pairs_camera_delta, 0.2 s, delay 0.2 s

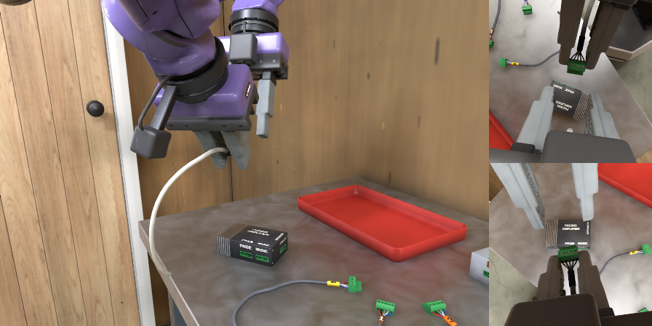R -16 -10 473, 24 58 78, 95 4 -32, 19. L 3 -48 521, -7 99 -9, -95 -4 32, 36. Camera 290, -4 -97 -25

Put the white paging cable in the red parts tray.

R: position x=+0 y=+0 z=+0 grip=-19 | L: position x=-6 y=+24 z=-10 rotation rx=+0.5 ry=+0.0 rz=-0.1
